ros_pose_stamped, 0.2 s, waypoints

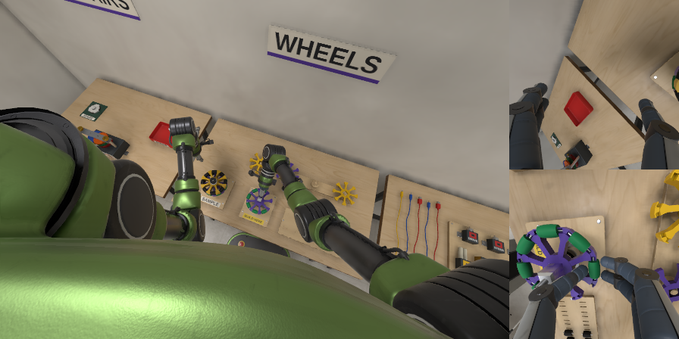R 397 57 92, -10 1 -100, 99 -9 -10, 17, tips 0 -17 146, 12 18 146, -12 17 147. L 488 405 216, 51 23 -83, -75 -34 -56, 126, tips 0 75 145, 12 -74 147, -12 -74 147. Base. Camera 91 18 1033, 39 11 -92, 27 -96 0
right_pose: {position: {x: 0.3967, y: 0.0570, z: 0.0925}, orientation: {x: -0.736, y: -0.675, z: 0.032, w: 0.038}}
right_gripper: {position: 0.0174}
right_thumb: {thumb_x: 0.0000, thumb_y: -0.0174, thumb_z: 0.1457}
right_index: {index_x: 0.0115, index_y: 0.0176, index_z: 0.1464}
right_middle: {middle_x: -0.0115, middle_y: 0.0167, middle_z: 0.1468}
left_pose: {position: {x: 0.4885, y: 0.4048, z: 0.2163}, orientation: {x: -0.803, y: 0.519, z: -0.159, w: 0.246}}
left_gripper: {position: 0.1261}
left_thumb: {thumb_x: 0.0000, thumb_y: 0.0752, thumb_z: 0.1454}
left_index: {index_x: 0.0115, index_y: -0.0741, index_z: 0.1465}
left_middle: {middle_x: -0.0115, middle_y: -0.0741, middle_z: 0.1465}
base: {forward: 0.0000, left: 0.0000, turn_left: 0.000}

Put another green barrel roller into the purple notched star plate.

right_pose: {position: {x: 0.3965, y: 0.0569, z: 0.0924}, orientation: {x: -0.736, y: -0.675, z: 0.032, w: 0.038}}
right_gripper: {position: 0.0198}
right_thumb: {thumb_x: 0.0000, thumb_y: -0.0188, thumb_z: 0.1457}
right_index: {index_x: 0.0115, index_y: 0.0179, index_z: 0.1464}
right_middle: {middle_x: -0.0115, middle_y: 0.0184, middle_z: 0.1468}
